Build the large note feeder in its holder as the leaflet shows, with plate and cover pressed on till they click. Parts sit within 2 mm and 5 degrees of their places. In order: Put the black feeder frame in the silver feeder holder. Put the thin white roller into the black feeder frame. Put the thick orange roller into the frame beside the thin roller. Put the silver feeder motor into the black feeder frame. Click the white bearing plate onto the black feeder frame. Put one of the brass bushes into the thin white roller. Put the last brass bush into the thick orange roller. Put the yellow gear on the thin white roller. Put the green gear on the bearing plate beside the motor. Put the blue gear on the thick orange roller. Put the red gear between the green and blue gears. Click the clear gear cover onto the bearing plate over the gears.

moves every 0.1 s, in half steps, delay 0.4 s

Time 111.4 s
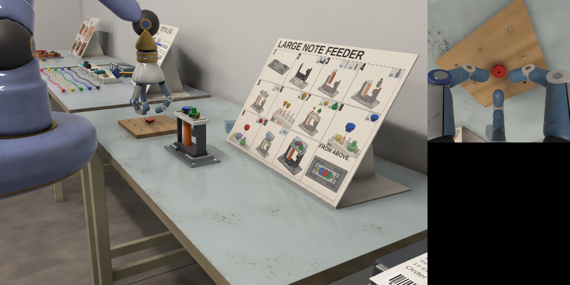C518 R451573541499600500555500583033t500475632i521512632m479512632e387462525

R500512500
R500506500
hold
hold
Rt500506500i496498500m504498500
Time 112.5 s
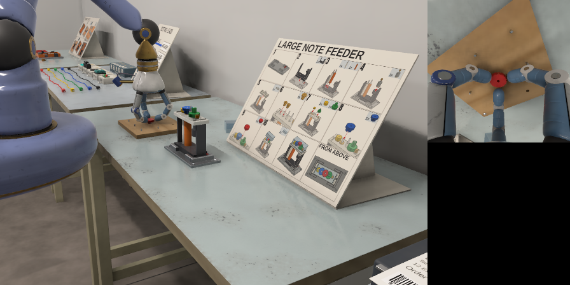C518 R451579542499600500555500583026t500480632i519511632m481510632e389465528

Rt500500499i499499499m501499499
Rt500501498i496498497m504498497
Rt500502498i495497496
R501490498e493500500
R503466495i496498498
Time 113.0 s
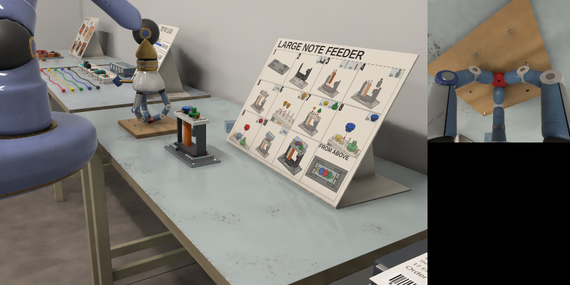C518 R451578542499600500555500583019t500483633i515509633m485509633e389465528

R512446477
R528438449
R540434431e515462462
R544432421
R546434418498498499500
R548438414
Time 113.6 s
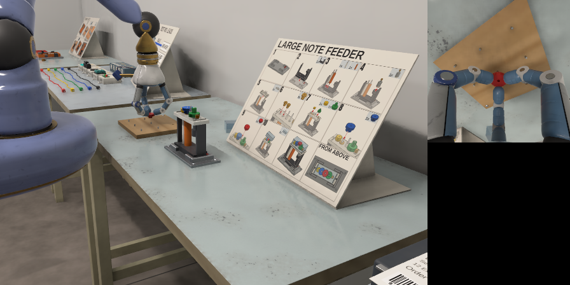C518 R452572540500600501555500583019t500483632i515508632m485508632e388462525

R550446411497498501500e529476469
R551454409e533482474
R553464406e542486475
R554474401498498499500e550490475
R556482403e555494478
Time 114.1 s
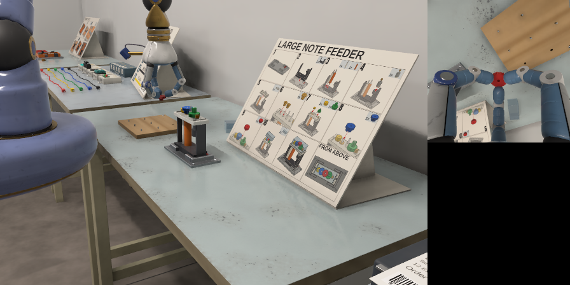C518 R462556522500600501554499584019t500483632i515508632m485508632e394451513

R553488406e559498479
R543498423e552504486
R527514451
R514520478498498499500
R504512493
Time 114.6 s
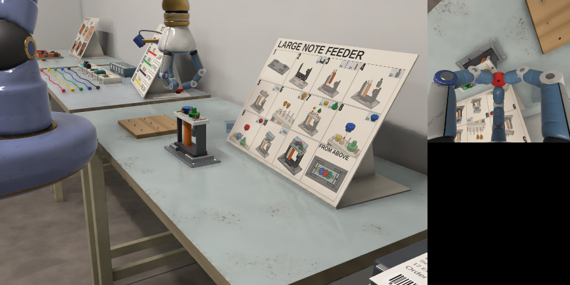C518 R477546494500600501553499585019t500483632i515508632m485508632e406447505

hold
hold
hold
R502506501
R502510501
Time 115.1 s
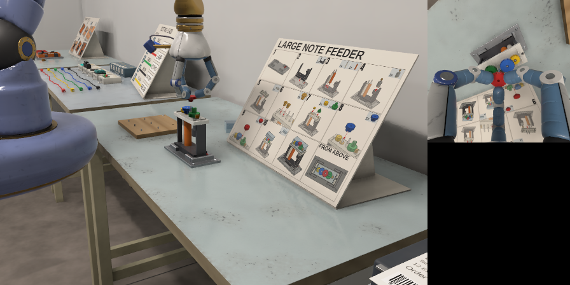C518 R484548483500600501552499585018t500483632i515508632m485508632e415448503

R500512500
R500512500
R500512500
R500512500
R500514500
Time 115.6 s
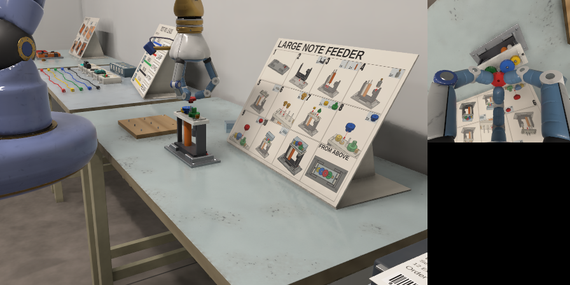C518 R484549483500600500552500585018t500483632i515508632m485508632e416448504

R500514500
R500510500
Rm503497498
hold
hold
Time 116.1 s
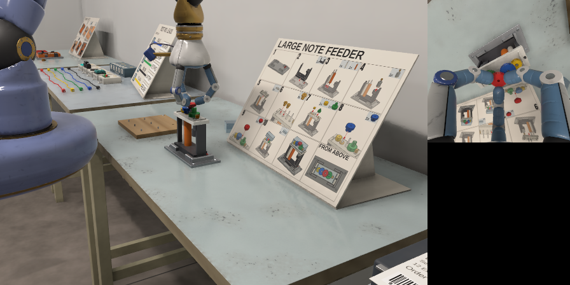C518 R484553483500600501552500585019t500483632i515508632m485508632e417449504

Rt500501499i498499499m502499499
Rt500501500i501500500m501500500
Rt500499500m499501500
Rt500498500i502501500m498501500
Rt500497500i503502500m497502500
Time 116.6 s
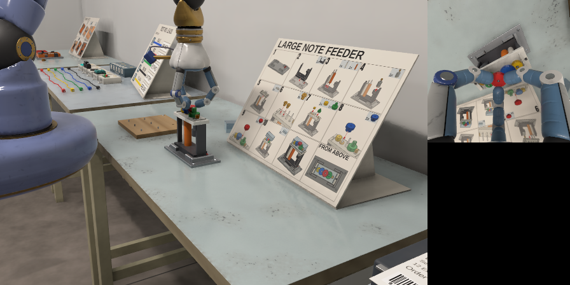C518 R484554483500600501552500585018t500483632i515508632m485508632e418450504

Rt500495500i504503500m496502500
Ri504503500m496502500
hold
hold
hold
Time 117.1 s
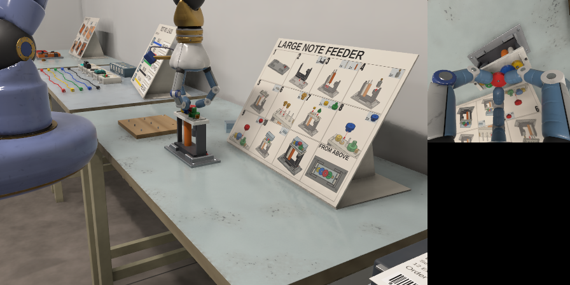C518 R484554483500600501552500585022t500481632i516509632m484509632e418450504

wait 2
R500484500
R500468500
R500462500
R500468500e487496499
R501482498e493500503
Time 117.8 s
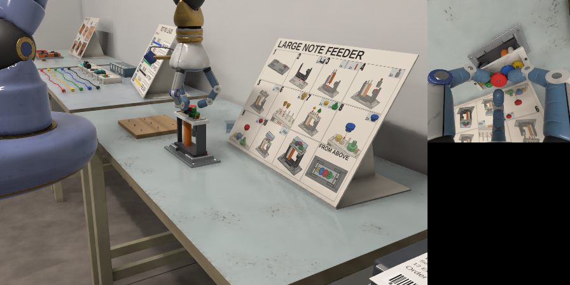C518 R484554483500600501552500585031t500477632i520512632m480511632e418450504

Re499500502
hold
hold
Rt500499501i500500501m500501501
Rt500493506i506503506m494504506
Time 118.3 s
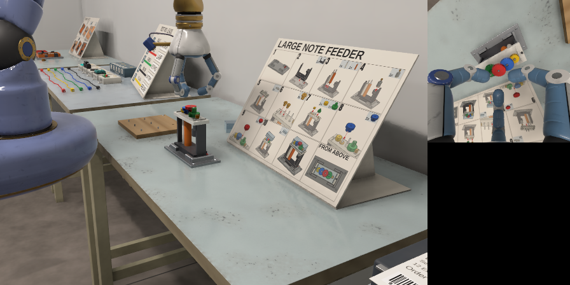C518 R484547483500600501552499585031t500477632i520512632m480511632e414448503

Rt500479513i521512515m479513515
Rt500457515i536521515m464521515
Rt500455509i543525508m457525508
Rt500462501i530517501m470517501
Ri518510497m482510497
Ri507504498m493504498
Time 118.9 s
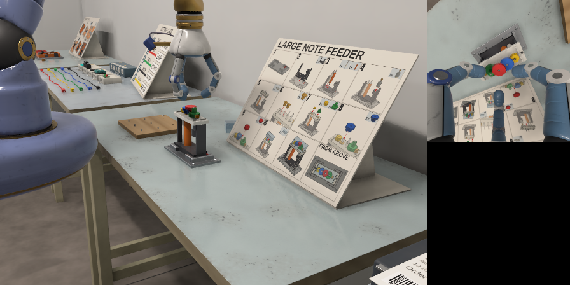C518 R484547483500600501552500585057t500464642i532518643m468519643e414448503

hold
R499496502t500505500i498499500m502499500
R501480506t500511500i492496500m508495500
R503464514500496500500t500514500i490494500m510494500
R507462540500488500500t500510500i491495500m510494500
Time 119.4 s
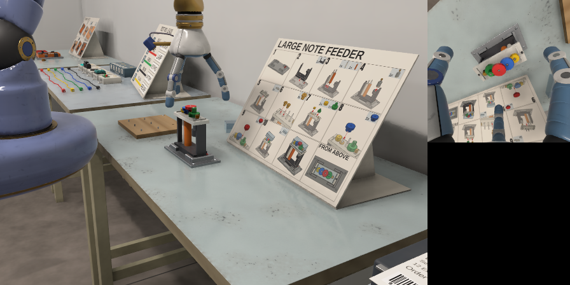C518 R484547483500600501552500585142t500419647i569540647m431540647e414448503

R515470569500480500500t500507500i491495500m509495500
R522478588499474502500t500504500i491495500m510494500
R529482592499472502500t500504500i491495500m510494500e509520530
R533486593500472500500t500505500i491495500m510494500e517526532
R539492591501470498500t500507500i491494500m510494500e524530532
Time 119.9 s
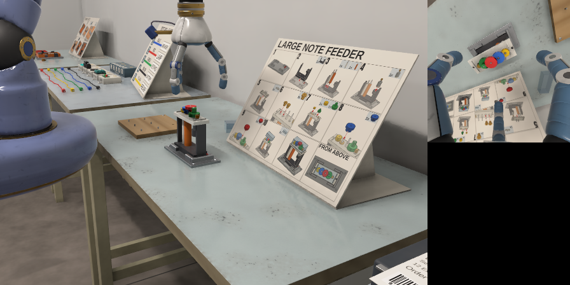C518 R485541487500600501549499587122t500432647i560535647m440535647e412446502

R548500588503470499500t500508500i491494500m510494500e537536531
R556510583503470499500t500508500i490494500m509495500e550542530
R563520576503470499500t500508500i496498500m504498500e558550528
R567526569501472498500t500508500i496498500m503499500
R568534560501474498500t500508500i497499500
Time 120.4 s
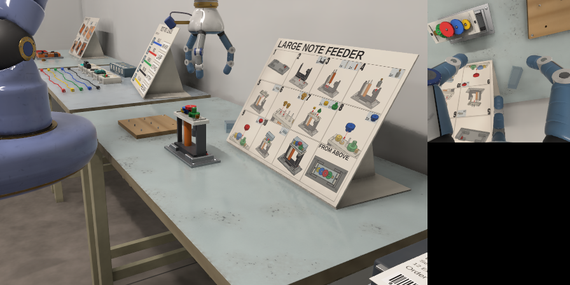C518 R494536513500600499522501597093t500441647i546527647m455526647e415452510

R564544553503476499500t500503500i494496499m506496499
R554556542503480499500t500514497i478488494m521488494
R542566531502484497500t500502500i498499500m501499500
R526572519502490497500t500501500i505503501m495503501
R512572508e515536514
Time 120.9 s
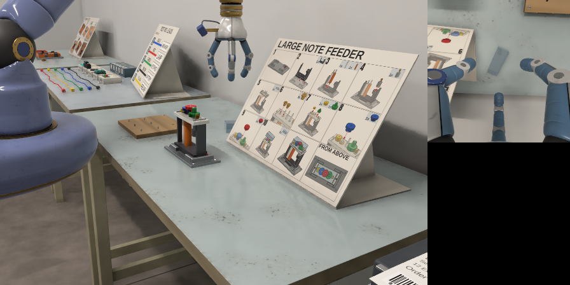C518 R511543532499600499497501600074t500453647i539522647m462522647e431467517

R504560500e506526513
R503546499i502501500e503518509
R501526498
hold
hold
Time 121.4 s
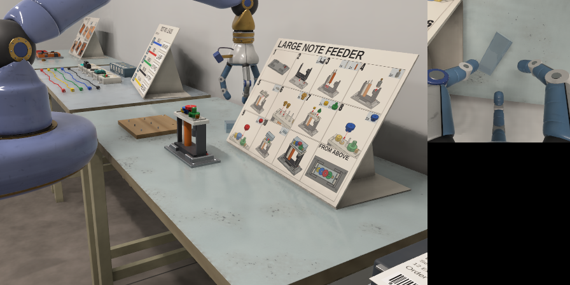C518 R518561538499600499487501599068t500457647i536521647m464521647e441480520

hold
R499510497500502500500
R497520493
R498524492500504500500
R498524492
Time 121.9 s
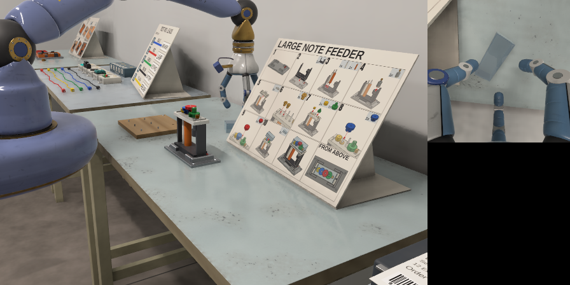C518 R518565538500600500487500599070t500457647i537522647m463521647e442482521

R500526496
R501530498
R500532500
R500528500
R500516500
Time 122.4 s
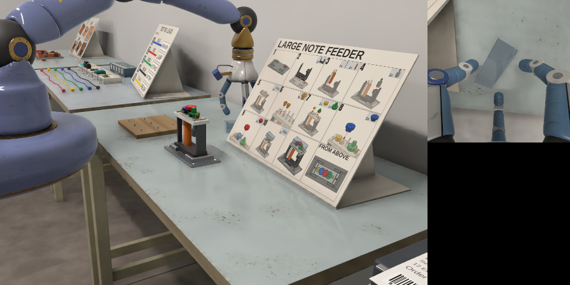C518 R518570537500600500489500599070t500457647i537522647m463521647e442484521

hold
hold
hold
Rt500506500i495497500m505497500
Rt500511500i491495500m509495500
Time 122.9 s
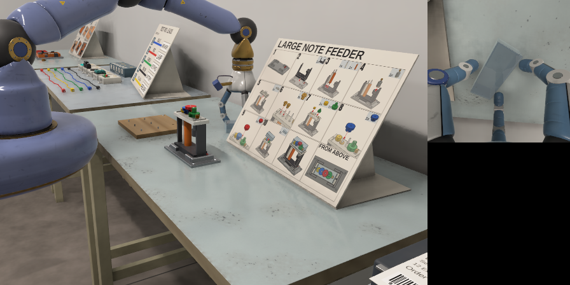C518 R518577537500600500490500599070t500457647i537522647m463521647e443487522

Rt500504499i495497499m505497499
Rt500501500i499499500m501499500
Rt500503500i497498500m503498500
Rt500506499i493496498m507496498
Rt500511497i486492496m513492496
Rt500501500i499499500m501499500
Rt500506498i497496499m503496499
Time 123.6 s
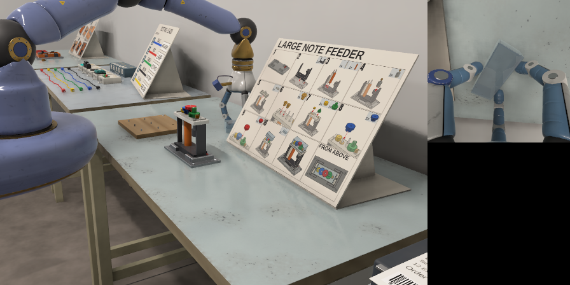C518 R518577537500600500490500599057t500463646i531518646m469518646e443487522

Rt500512497i494493498m506493498
R498488499t500515496i490490496m510490496
R498468499t500514496i491490496m509491496
R498450499500502500500t500512497i493491497m507491497e489480498
R498442499t500510498i497493499m503493499e487480499
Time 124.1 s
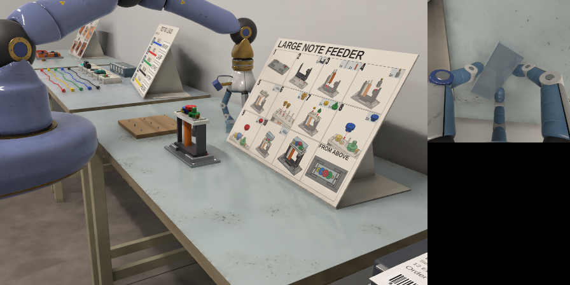C518 R518577537500600500490500599047t500466646i525517646m475516646e443487522

R488438497500506500500t500507498i500494499m500495499
R473432490500512500500t500506498i502496500m498496500
R454432480500522500500t500505499i503497500m497497500
R433440471499532502500t500505499i503498500m497498500
R417446466499540502500t500506499i502497500m498497500
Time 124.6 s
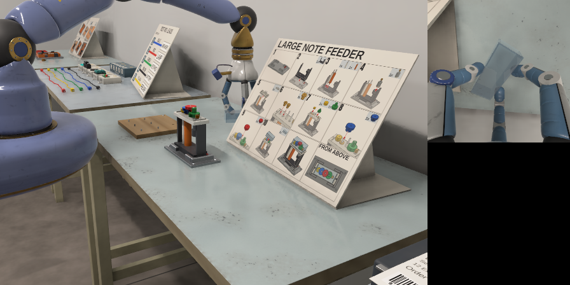C518 R518568536500600500490500600044t500466647i524515645m476515645e441483521

R412450460499544502500t500508498i500496500m499496500e416438491
R414452452499546502500t500509497i500495499m500495499e418446487
R424456441499550502500t500508498m500495500e428450480
R437464424498554503500t500506499i501496500m499496500e444456473
R455474407498556503500e464468475
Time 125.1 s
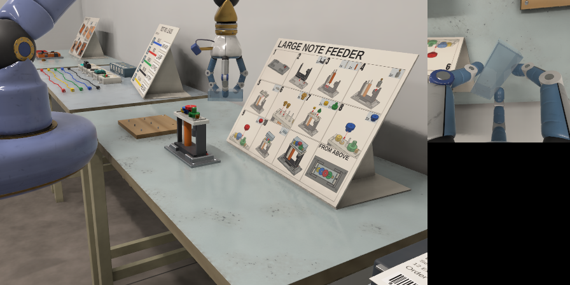C518 R504552531501600500513500599047t500465647i526516646m475515646e426466519

R477484399498554503500t500507498e485480479
R494492394498552503500t500506498i502497500m498498500e505490484
R504498393498550503500t500505499i502498500e521496490
R508500396497546501500t500504499i502499500m497499500e527500491
R506508416497536501500e528504494
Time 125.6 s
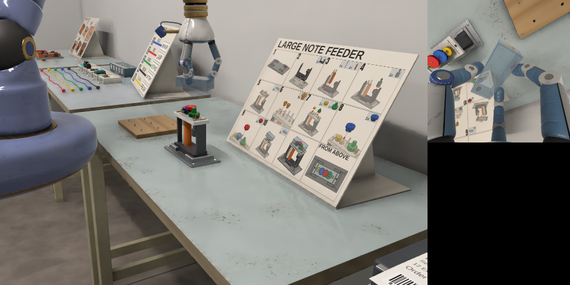C518 R486542513500600500557499582047t500465647i525515646m475515646e409453513

R504522450497522501500m498499500e525510502
R502522478497510501500t500507498i501497500m500497500e516510505
R502512494t500509498i497494499m504494499e507504504
Rt500511497i495493498m506493498e501502503
Rt500509498i493495497m507495497
